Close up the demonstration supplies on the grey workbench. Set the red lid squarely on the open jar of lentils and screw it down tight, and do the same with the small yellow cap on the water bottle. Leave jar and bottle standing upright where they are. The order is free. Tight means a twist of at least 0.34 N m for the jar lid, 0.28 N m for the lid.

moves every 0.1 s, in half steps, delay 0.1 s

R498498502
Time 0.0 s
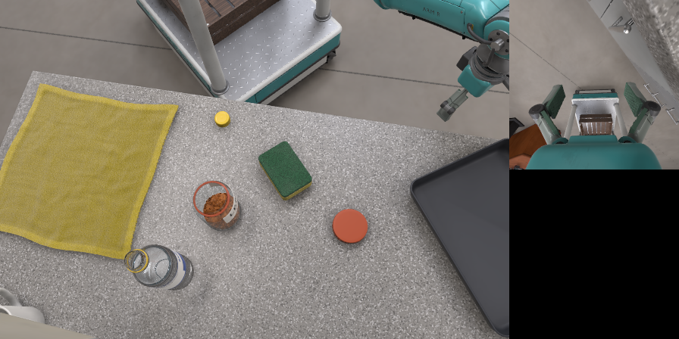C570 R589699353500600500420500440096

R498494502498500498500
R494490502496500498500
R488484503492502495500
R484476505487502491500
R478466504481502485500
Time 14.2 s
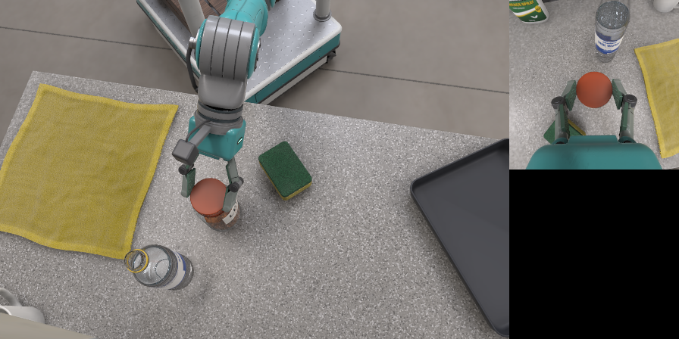C570 R469657296473573437408500539059

R500530502506536498500
R500530502506536498500
R498530502506536498500
R498530502506536498500
R498530504504536498500
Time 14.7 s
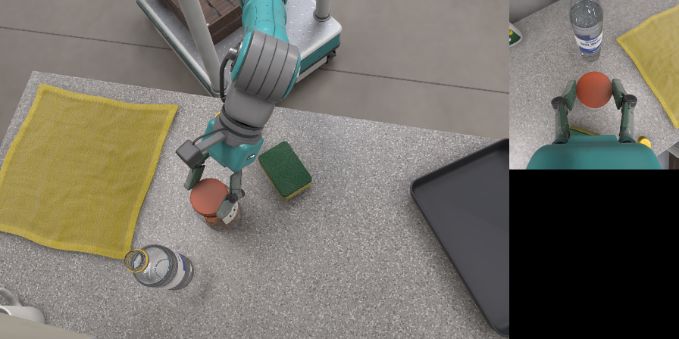C570 R469657296453573450427500569059

R498530504504536498500
R498530504506536498500
R498530504504536498500
R498530504504536498500
R498530504504536498500
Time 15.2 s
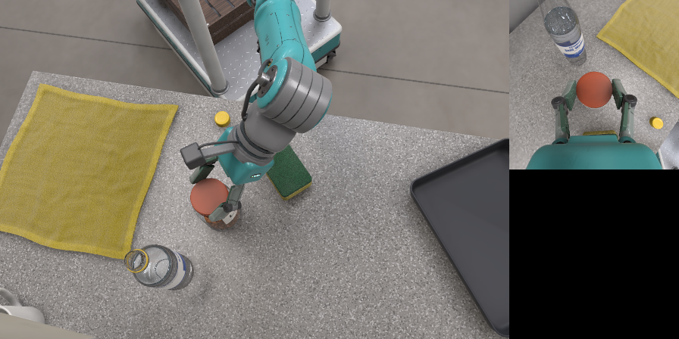C570 R469657296439573469455500589059

R498528504504536498500
R500518504504536498500
R500506504502534498500
R500504506502520500500
hold
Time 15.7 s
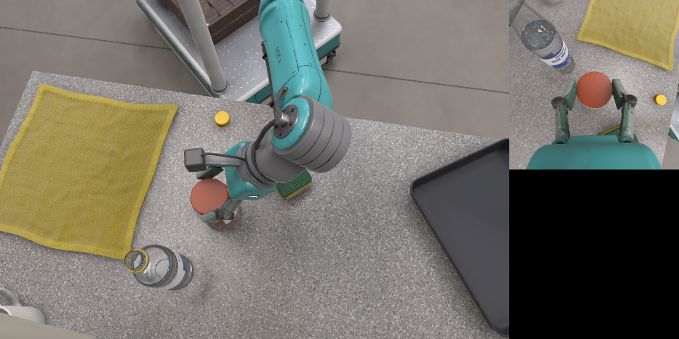C570 R469657296432573492488500599059

R500504504502502498500
hold
hold
R500496502500500500500
hold
hold
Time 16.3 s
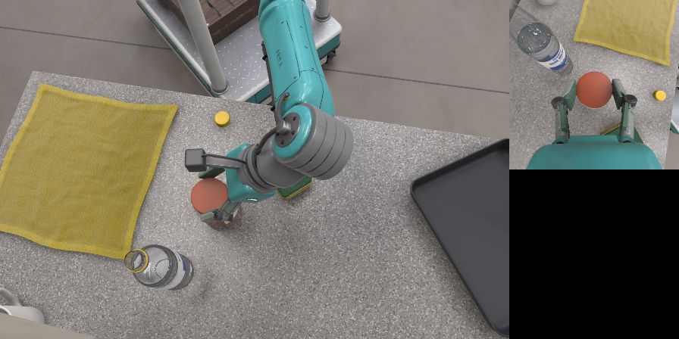C570 R469657296432573494491500600059

hold
R500498504500500500515
hold
hold
hold
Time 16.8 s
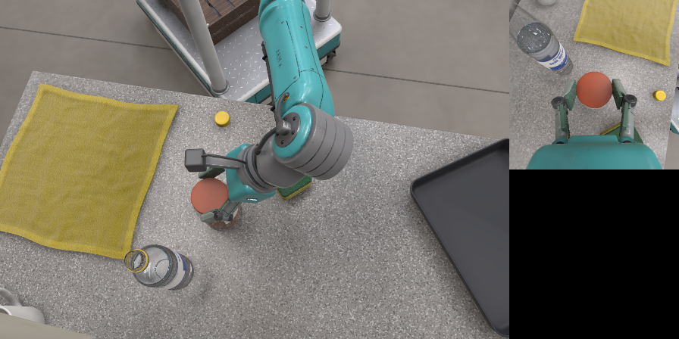C570 R469657296432573494491500600059

hold
hold
R500494502
R500480502500486500500
R502466504500470500466
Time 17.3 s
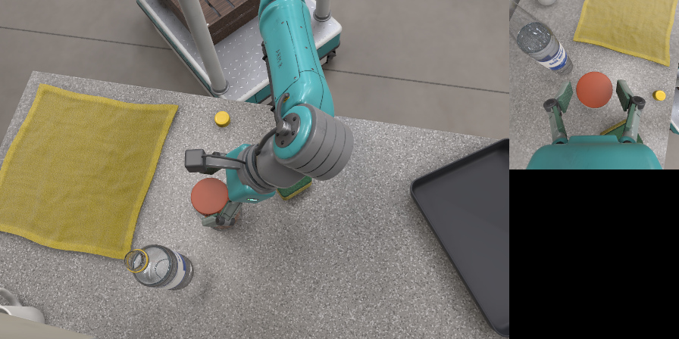C570 R469656296432573493489499599074

R502472506500464500500
R500488504500464500500
R498496504500464500500
R500498504500464500500
R500498502500464500500
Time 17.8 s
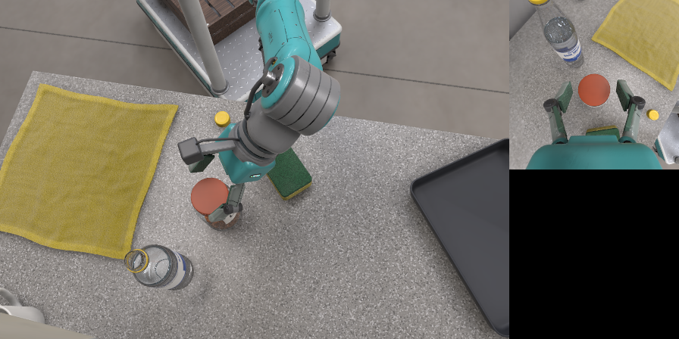C570 R469652297439574471456500590074

R498498502500462500500
R498498504498462500500
R500496504498464500500
R500496502500464500500
R498498502500464500500
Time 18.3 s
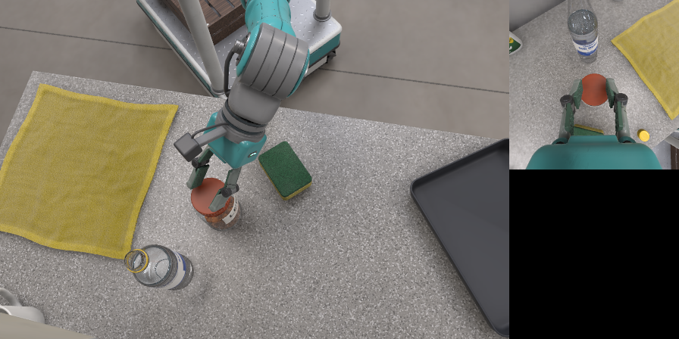C570 R469652297453573451427500569040

R498498504500464500500
R498496504500462500500
R498496502500462500500
R500498502500464500500
R500498502498464500500
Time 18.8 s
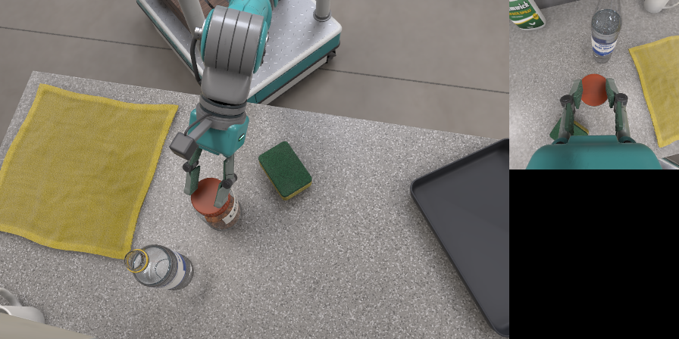C570 R469652297473573438408499539040

R500498502498462498500
R498498504500462498500
R498496504500464500500
R498496502500464500500
R498496502500462500500
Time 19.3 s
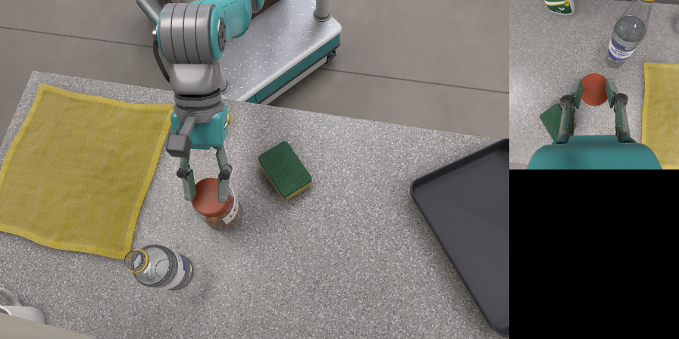C570 R469652297497573432400499504040

R500496502500462500500
R500498502500464500500
R500498504500464498500
R498498504500462498500
R498496502500462500500
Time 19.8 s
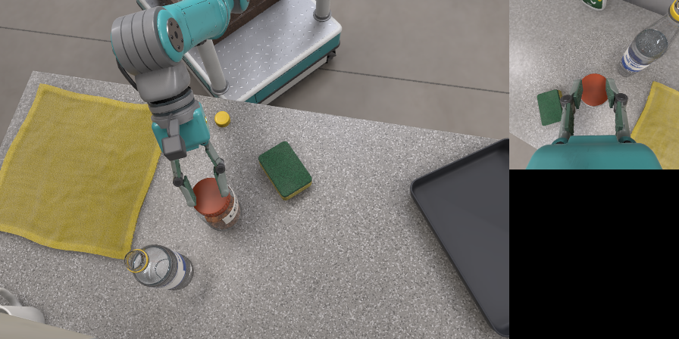C570 R468653297521573435405500469040

R498494502500464500500
R500496502500464500500
R500496502500462500500
R500500502500462498500
R500504502500466498500
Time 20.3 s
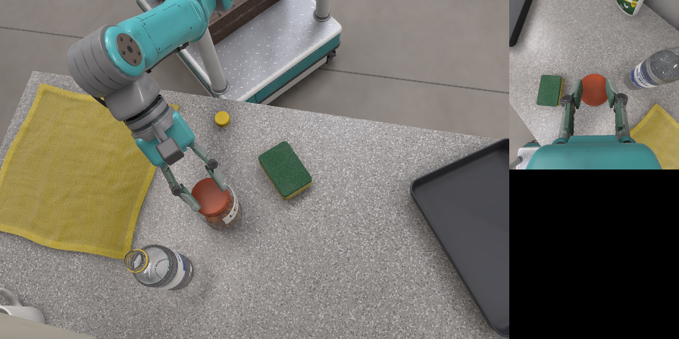C570 R468652297543574447423500437040

R500512504500490500500
R502518502502518502500
R504524502504534500500
R504528502504538500500
R502528502504538500500
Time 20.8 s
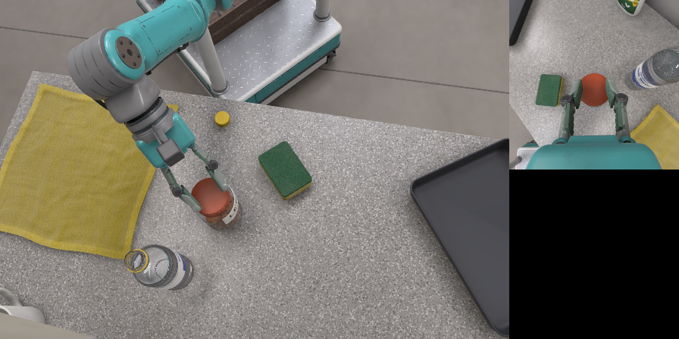C570 R468654297540573444419500442041

R502528502506540500500
R502528502506540500500
R502528502504538500500
R500528500504538500500
R500528500506538500500
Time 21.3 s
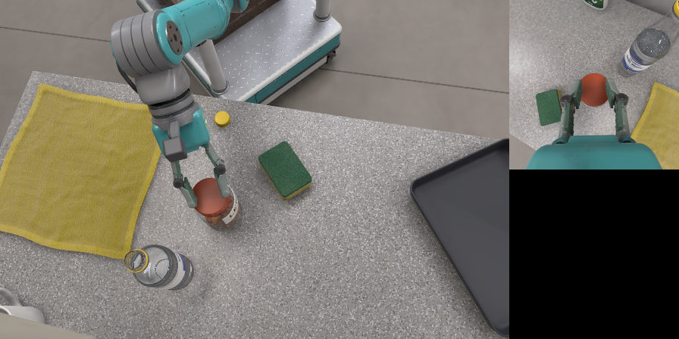C570 R468654297517573434403500474041

R500528500506540500500
R500528500504540500500
R500528502504538500500
R500528500504538498500
R500528500504538498500
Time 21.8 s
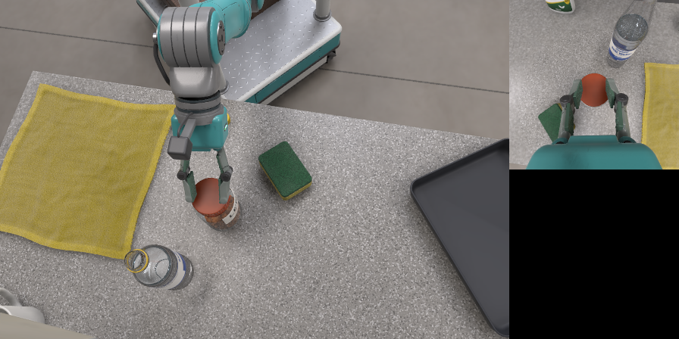C570 R469654297493573432401499510041

R500528500504538500500
R500532500506540500500
R498536500506540498500
R498540500506538498500
R498544500506538498500
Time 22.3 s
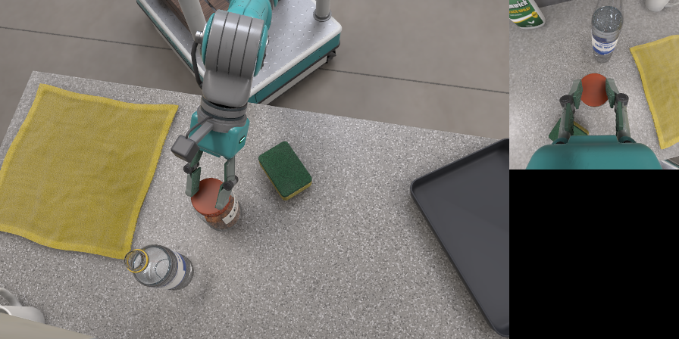C570 R469654297469573440411499545041

R496550500506538498500
R496554500506538498500
R496556500508538497500
R496556500508538497497
R496556502506538496500
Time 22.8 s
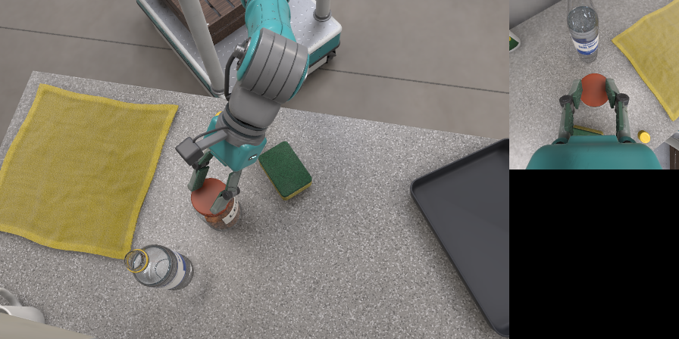C570 R469654296450573454432499573042

R494556502506538496500
R494556502506538496500
R494556504506538496500
R494556504504538496500
R494556504504538496500
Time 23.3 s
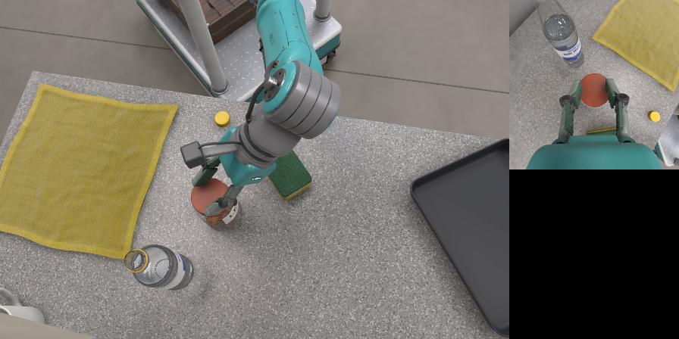C570 R469654296436573475462499592042

R494556504504540496500
R494556506504540496500
R492556505504526494500
R491556507504512494500
hold
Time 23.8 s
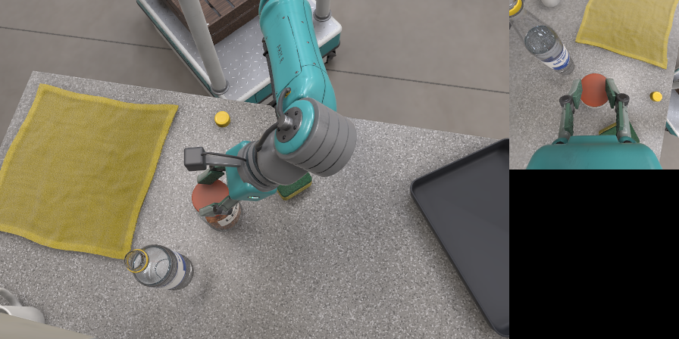C570 R469654296432573493489499599042

hold
R494536506502502496500
R496518506500502498500
R498506506
R498498506498504500540
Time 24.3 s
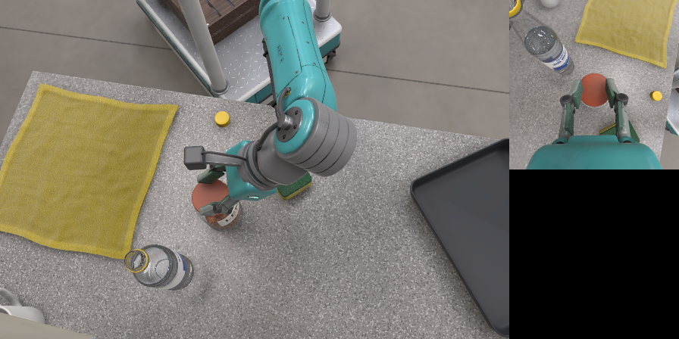C570 R470654296432573493489499599040

R498494504498502500540
R498490504500502500540
R504482504500502500540
R510476507500500500540
R515470513498494502535
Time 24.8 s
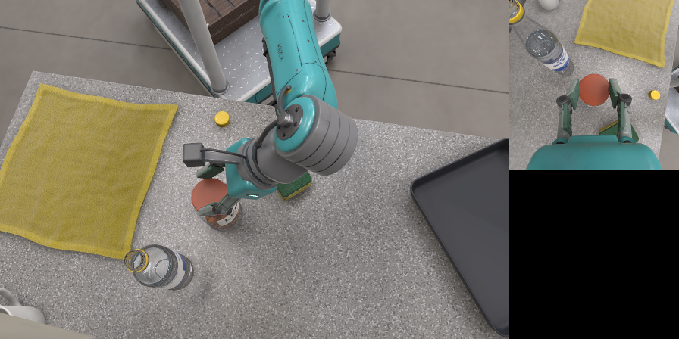C570 R470652296432573494491499600057

R517468519498488504488
R512478531500480504500
R503490540500474502500
R496500548500468502500
R492506552500466502500
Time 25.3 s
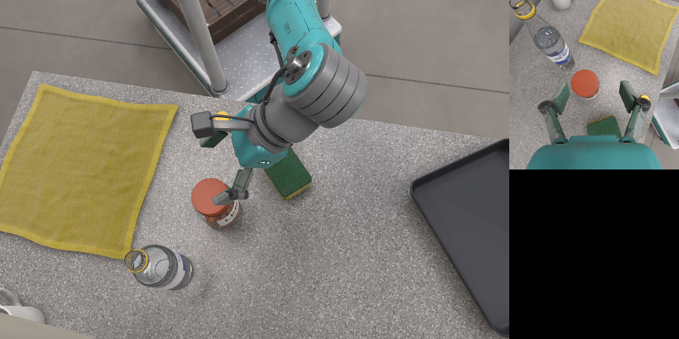C570 R473647304433572481472500596079

R492510552500466502500
R492514552500466500500
R494518552502464500500
R494522552502464500500
R494526552502466498500
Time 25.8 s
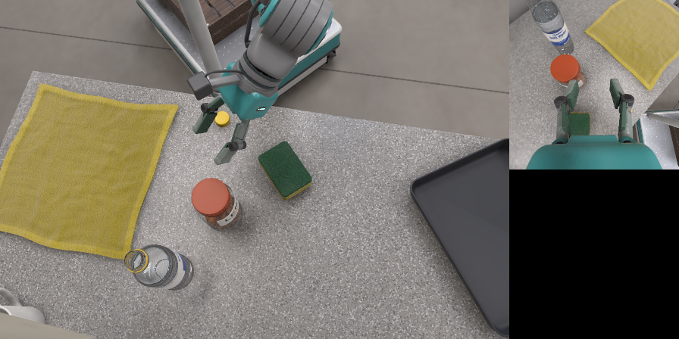C570 R471651318443572459441500581054

R494530552502466498500
R494532552502466498500
R496534552502466498500
R496534550502466498500
R494534552504466498500
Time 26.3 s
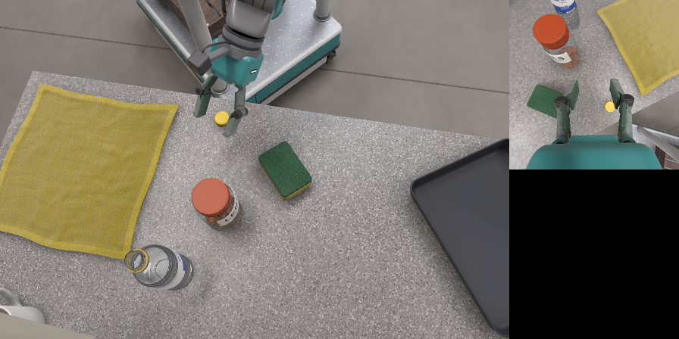C570 R470660332461573444418500557054

R494536552504466498500
R496536552504464498500
R496534550504466498500
R494530546504470498500
R495524540502474498500
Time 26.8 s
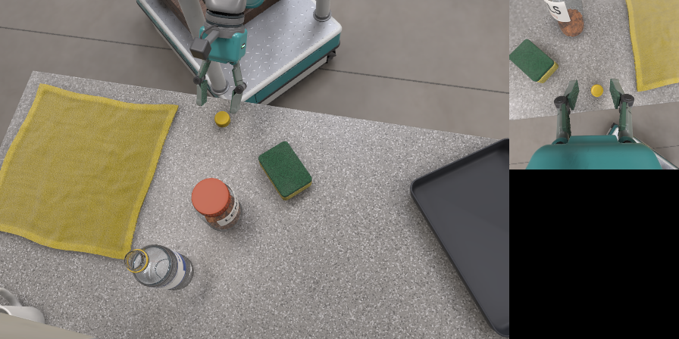C570 R469670346482576437404499526054

R498520532502480498500
R498514522502486498500
R497506512502492500500
R500502506502496500500
hold
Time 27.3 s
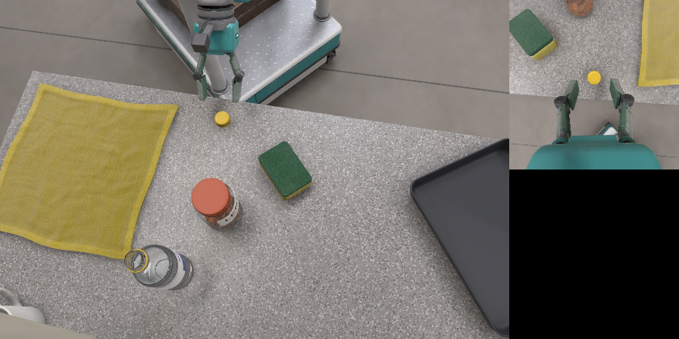C570 R468675352492577436401499512054

hold
hold
R498502498
R498508494498500500500
R497516490
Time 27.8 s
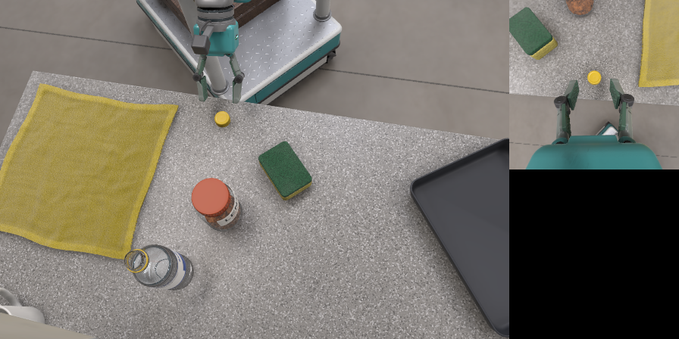C570 R468676351492577437401500512054

R495524484
R496528480
R497528482
R499520488
R499512492
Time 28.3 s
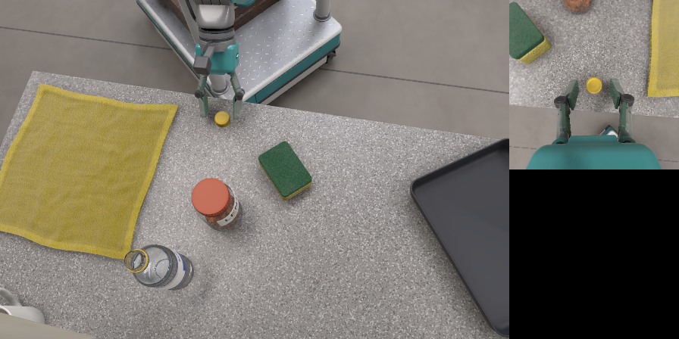C570 R467683346492577436401500512054

hold
hold
hold
R500498502500500500466
hold
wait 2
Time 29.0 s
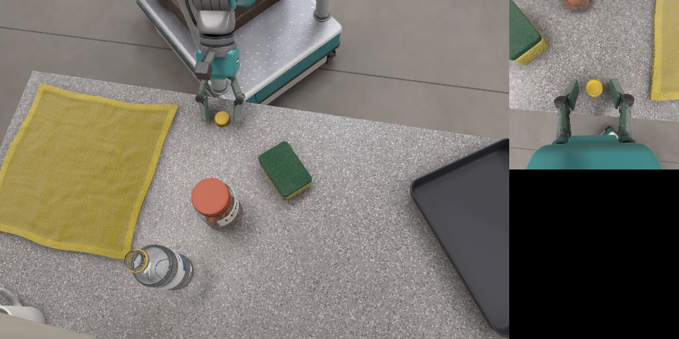C570 R467685345492577436401500512054

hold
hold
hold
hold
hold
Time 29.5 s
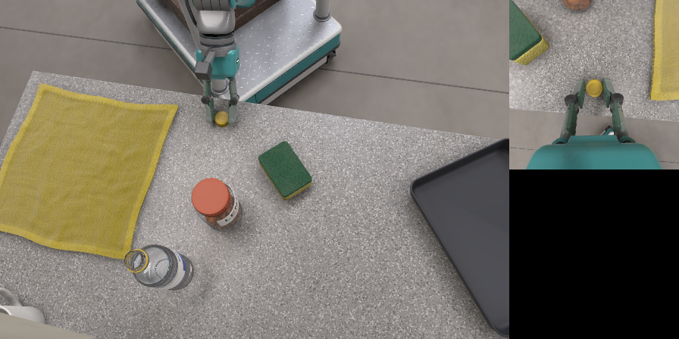C570 R467685345492577436401500512030

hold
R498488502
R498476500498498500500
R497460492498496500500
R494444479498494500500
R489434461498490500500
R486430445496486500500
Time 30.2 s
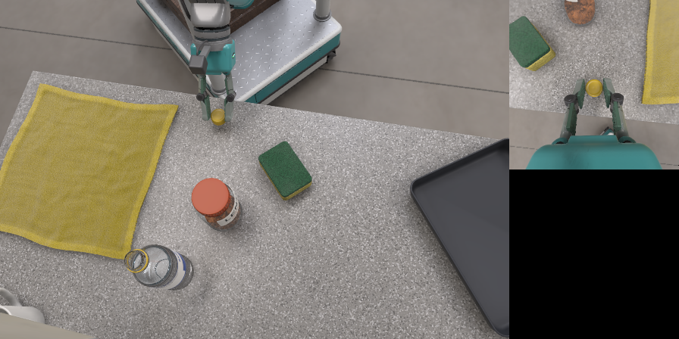C570 R466676342494576435400500509031

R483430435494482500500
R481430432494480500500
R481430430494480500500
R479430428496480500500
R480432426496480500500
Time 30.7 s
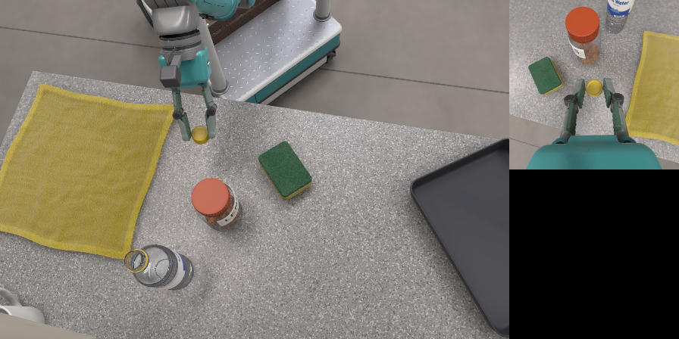C570 R462658324505573432400500492032

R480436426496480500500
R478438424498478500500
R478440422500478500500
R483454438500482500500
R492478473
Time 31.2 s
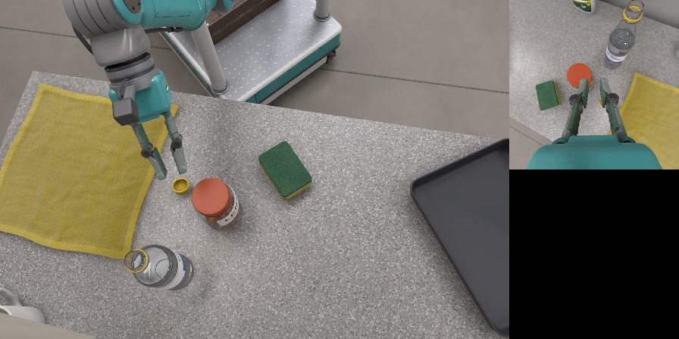C570 R456641302519573434404500472020

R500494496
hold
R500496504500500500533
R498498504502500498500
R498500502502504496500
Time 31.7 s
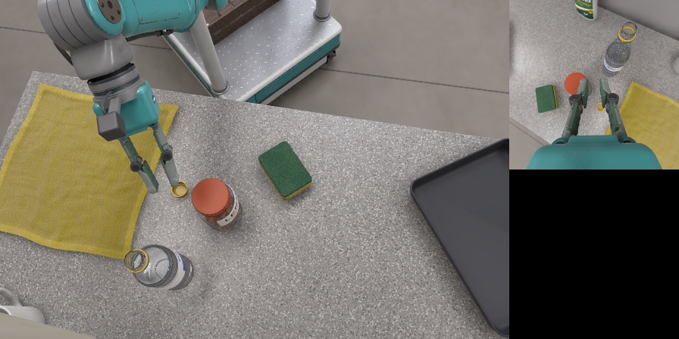C570 R455638298522573435405500468020

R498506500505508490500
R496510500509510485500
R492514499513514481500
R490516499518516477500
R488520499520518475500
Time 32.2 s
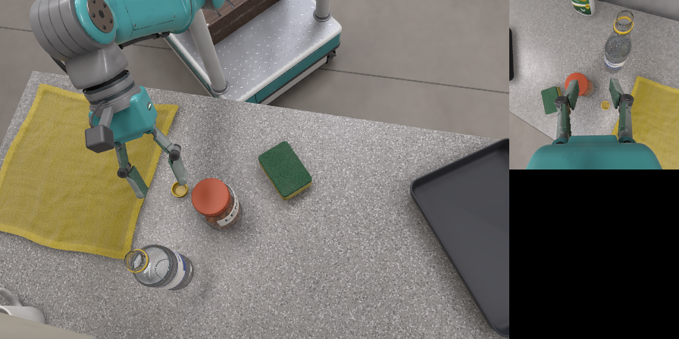C570 R454641298525575439404513476053

R488520501520520475500
R492518501518520475500
R492516501518520475500
R490516503520520475500
R488516503522520478500
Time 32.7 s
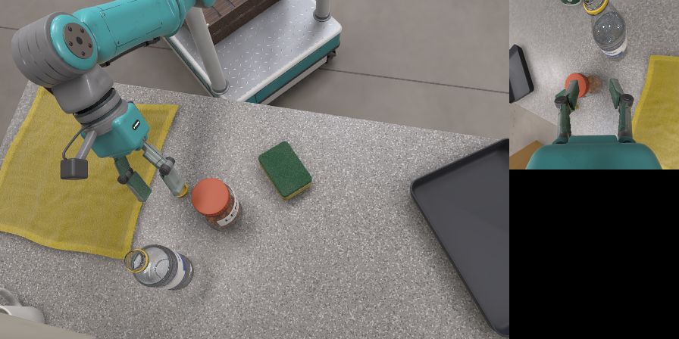C570 R451647297533579448408538499053

R490516505522520478500
R492514505522522478500
R492514505522522480500
R491512507522520480500
R489512509522520480500
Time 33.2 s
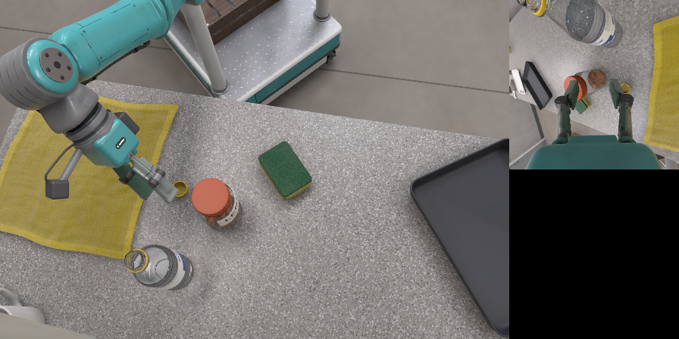C570 R448653297541581458421554527053

R489512509522522480500
R491512509522522480500
R491510509524520480500
R491510509524520480500
R491510509523520482500
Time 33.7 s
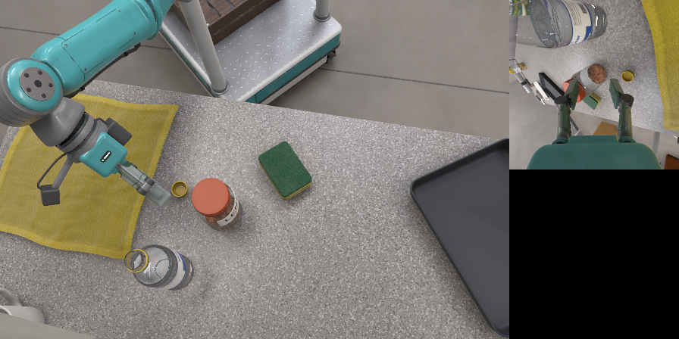C570 R445657299550580467441559554053

R491510511523520482500
R491510511523522482500
R493512512525520482500
R493514514525520484500
R491516513525520484500
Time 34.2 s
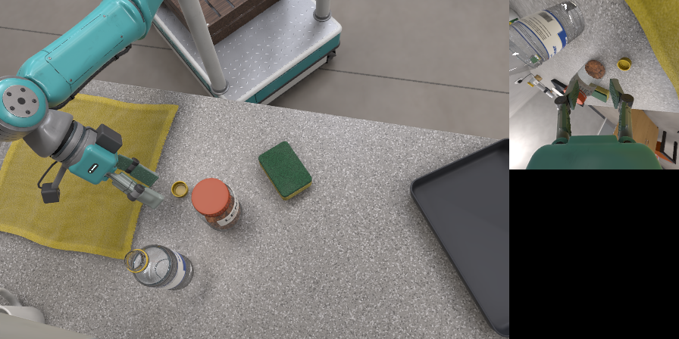C570 R443661301558577475464552578053

R491518515525520482500
R491516515525520482500
R493518515527520484500
R495520516527520484500
R493520515525520484500
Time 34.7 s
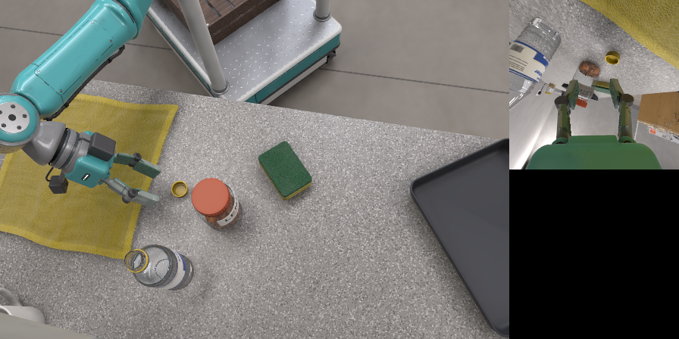C570 R441667304566573482488534593053

R493520515527520486500
R495518518527518486500
R495516516523516486500
R495514514521514488500
R497510512515510493500
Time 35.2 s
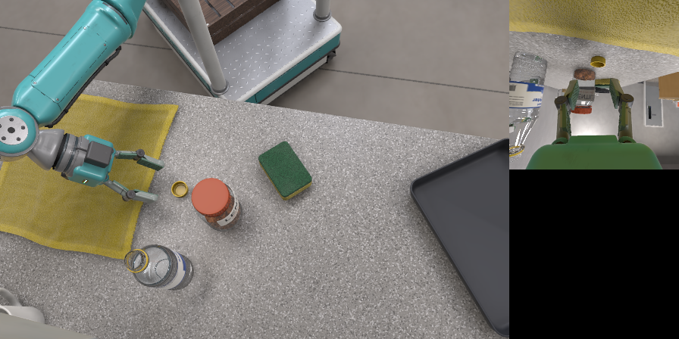C570 R439673308574566487509509599053

R497504508508506497500
R500500506504502498500
hold
R500496502500500500500
R500496502
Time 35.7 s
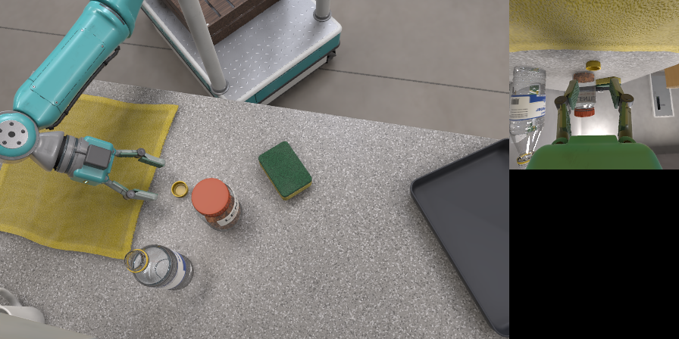C570 R438675309576565489515500599053

hold
R504500504
R508504503
R516514499
R522522500
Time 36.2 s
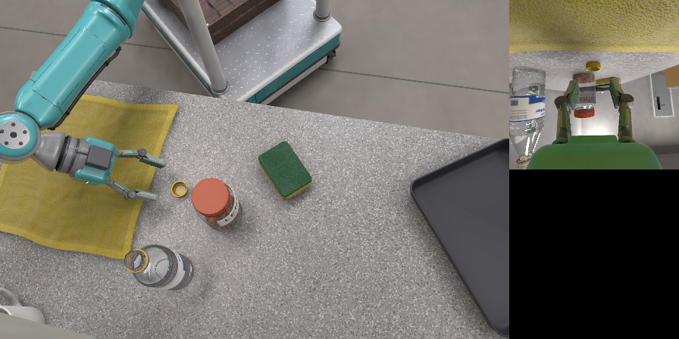C570 R439676309576565489515500599053

R526528500
R526526498
R522520500
R514514501500502498500
R506506502
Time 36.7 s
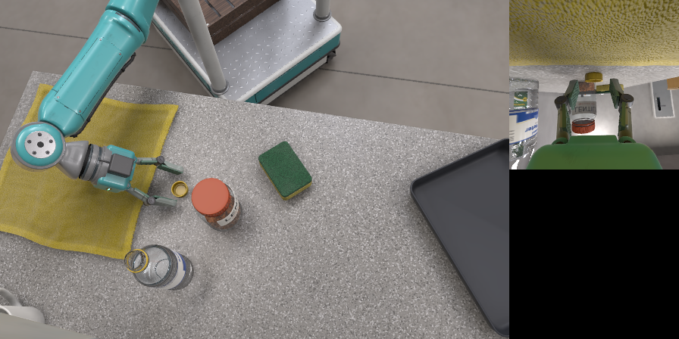C570 R445683308576565489515500599053

R502498502
hold
R502496502498500502467
hold
R500496504500500500500
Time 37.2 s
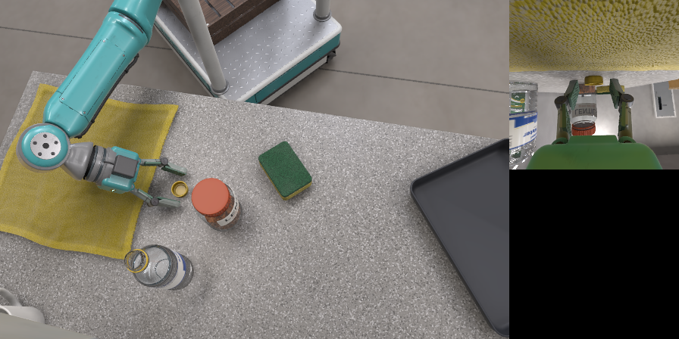C570 R446685308576564488515500599053

hold
hold
hold
hold
hold
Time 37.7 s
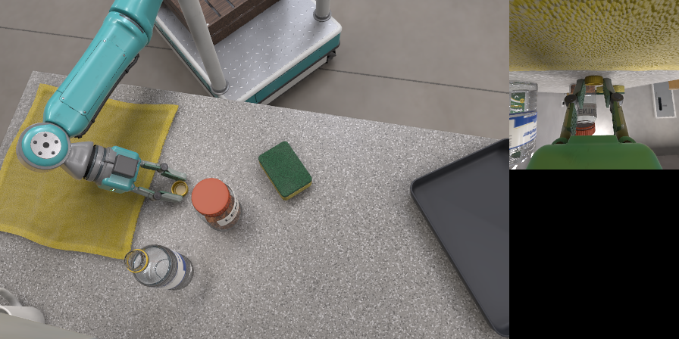C570 R446685308576564488515500599030

R502486502
R502472502
R502452498500498502500
R504434494500498504500
R511416487497496510500
R519408481497494516500
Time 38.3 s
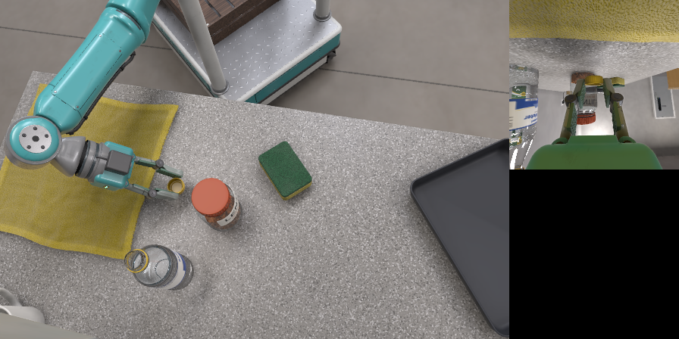C570 R446675307575565488515501599030

R524402476494494520500
R526402474494494522500
R536412475494494526500
R548426478494494530500
R560452478493492534500
